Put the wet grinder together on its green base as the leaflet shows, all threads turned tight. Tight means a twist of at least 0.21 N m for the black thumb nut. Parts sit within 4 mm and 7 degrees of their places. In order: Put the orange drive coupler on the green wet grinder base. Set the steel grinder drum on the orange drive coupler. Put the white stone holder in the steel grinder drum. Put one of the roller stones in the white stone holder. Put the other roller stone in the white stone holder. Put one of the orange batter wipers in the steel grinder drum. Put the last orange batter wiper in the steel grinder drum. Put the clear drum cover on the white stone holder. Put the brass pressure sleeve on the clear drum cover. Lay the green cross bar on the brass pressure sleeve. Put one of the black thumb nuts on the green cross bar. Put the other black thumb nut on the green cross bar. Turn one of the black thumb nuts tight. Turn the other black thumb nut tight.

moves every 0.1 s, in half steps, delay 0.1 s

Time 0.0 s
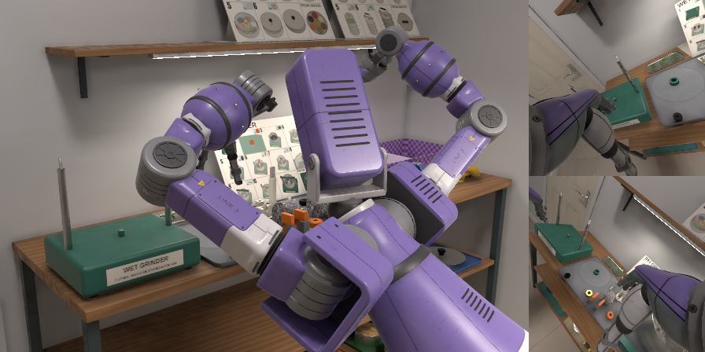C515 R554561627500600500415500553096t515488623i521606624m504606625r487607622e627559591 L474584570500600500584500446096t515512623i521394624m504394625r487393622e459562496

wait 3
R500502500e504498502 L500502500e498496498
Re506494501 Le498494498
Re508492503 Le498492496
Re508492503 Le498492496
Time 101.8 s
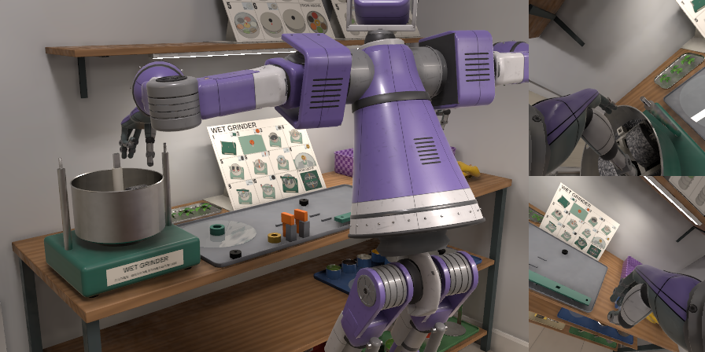C515 R634579703500600500449500586016t515531624i523562626m507562625r490540566e688526620 L422583609489599490564500423096t515512623i524394624m506394625r490461570e460537522

hold
hold
hold
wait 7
L507492509500502500500t500491501i500506501m500505500
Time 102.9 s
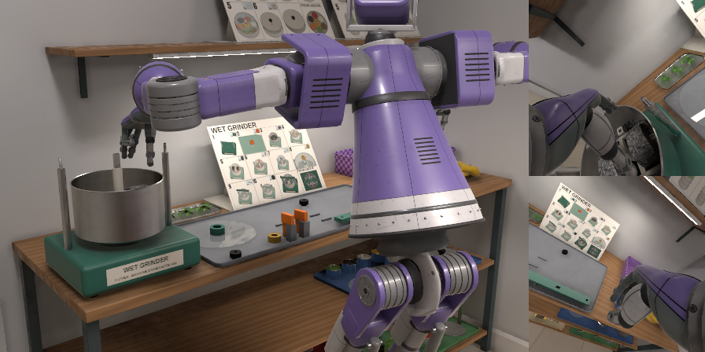C515 R634579703500600500449500586016t515531624i523562626m507562625r490540566e688526620 L422583609489599490564500423096t515512623i524394624m506394625r490460566e460537522

L517484522500504500500t500486501i500512501m500510500
L533472544500512502500t500484501i500514501m500513500
L551466563500522502500t500487500i500512500m500513500
L567466573498530502500t500486500i500511500m500513500
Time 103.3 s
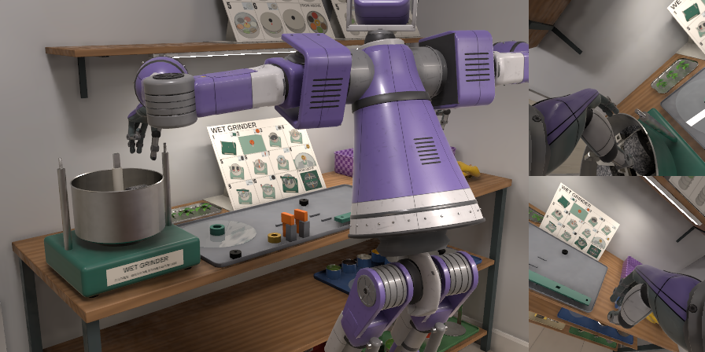C515 R634579703500600500449500586016t515531624i523562626m507562625r490540566e688526620 L430577619487599492556500417069t515494624i523411626m506409625r490460566e456535527

L575474574498534500500t500486500i500511500m500512500
L581484575498536500500t500493500i500511500m500512500
L585492573500538502500t500496500i500504500m500505500
L586504569500538502500t500498500i500505500m500505500
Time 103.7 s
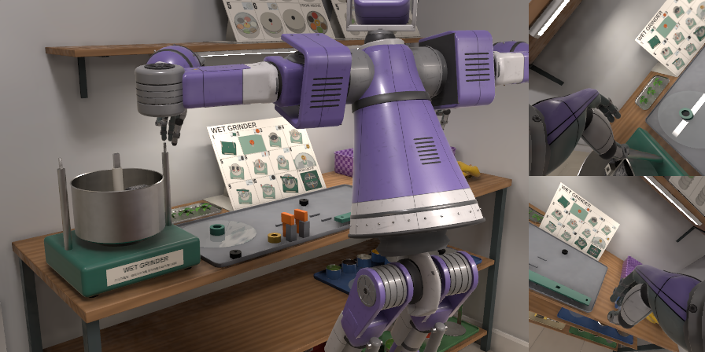C515 R634579703500600500449500586016t515531624i523562626m507562625r490540566e688526620 L444574633484598494536500407048t515484624i523422626m506421625r490460566e450531538

L588512562500538502500i500502500m500501500
L587520558500538500500t501488499i500507499m500506499r500500498
L589526554500538500500t500499500i500501500m500501500r500501500
L588534548500538502500t501490499i500506499m500506499r500500499e486488568
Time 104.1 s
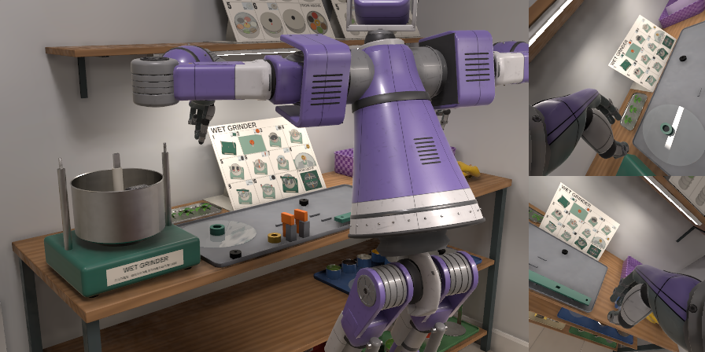C515 R634579703500600500449500586016t515531624i523562626m507562625r490540566e688526620 L465578646481598499506500400038t515478624i523426625m506425625r490460565e446529552

L592540544500538502500t500505501i500498501m500499501r500500501
L589542536502538502500i500498500
L592550532500538500500
L590552528500538502500t500503500
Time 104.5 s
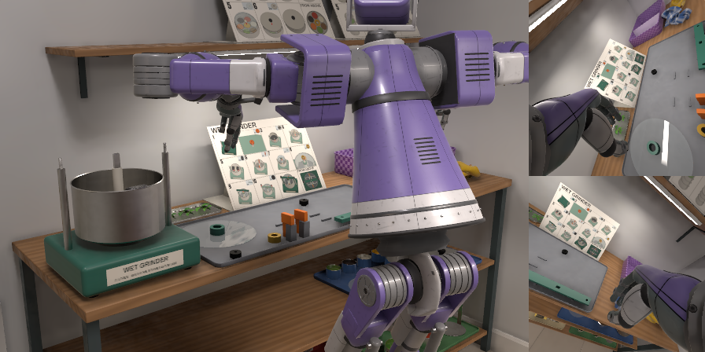C515 R634579703500600500449500586016t515531624i523562626m507562625r490540566e688526620 L481586653480598503483500402042t515481625i523425625m506424625r490460566e444528566

L587554522500538502500
L586558516502538500500e506514566
L586560512502540500500
L585562506502540502500
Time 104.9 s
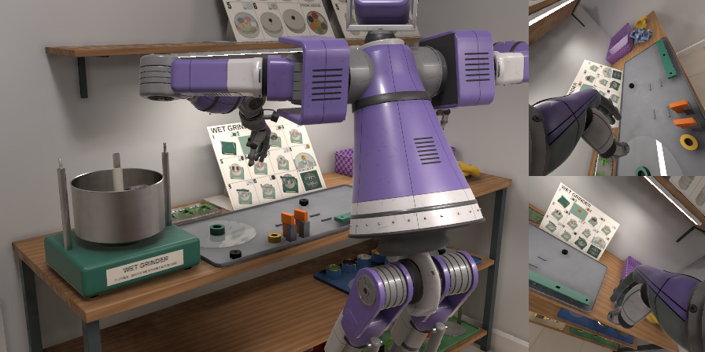C515 R634579703500600500449500586016t515531624i523562626m507562625r490540566e688526620 L499598657480598509457500410043t515482625i523424625m506424626r490460566e445531581

L585562500502538502500
L586562492502538500500
L585560488502538500500
L579556483502536502500e522534554
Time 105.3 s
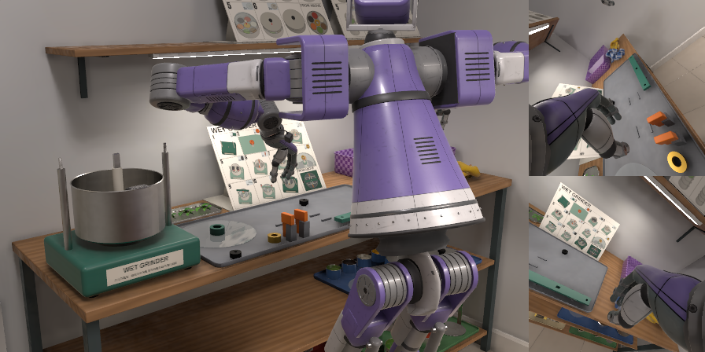C515 R634579703500600500449500586016t515531624i523562626m507562625r490540566e688526620 L518612656483597516432500427043t515482625i523424625m506424626r490460566e449539593

L568548482502530500500
L551536484500522500500
L533522488500514500500
L515510492500508500500
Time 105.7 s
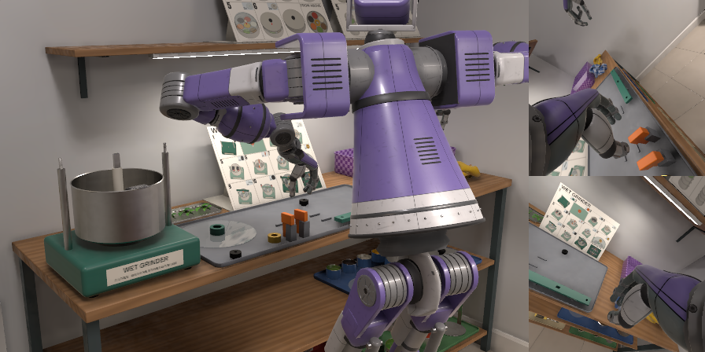C515 R634579703500600500449500586016t515531624i523562626m507562625r490540566e688526620 L528619654485597519422500438043t515482625i523424625m506424626r490460566e452544600

hold
hold
hold
L498516502t500494500i500505500m500505500
L498534502500498500500
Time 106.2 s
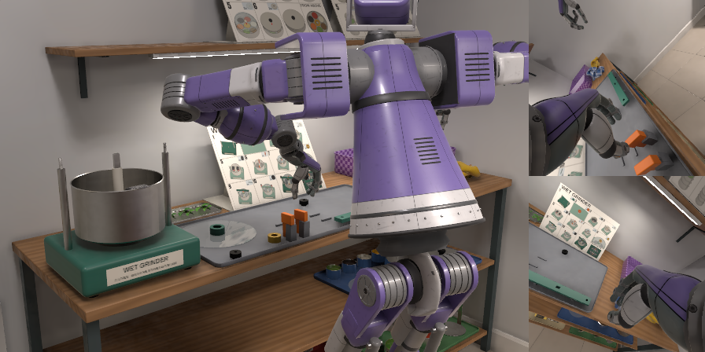C515 R634579703500600500449500586016t515531624i523562626m507562625r490540566e688526620 L528620654485597519422500438042t515482625i523425625m506425626r490460566e452545600

L498554500i500505500m500506500
L500562500t500495500i500505500m500506500
L500554500t500496500i500505500m500506500
L500536500t500495500i500505500m500506500
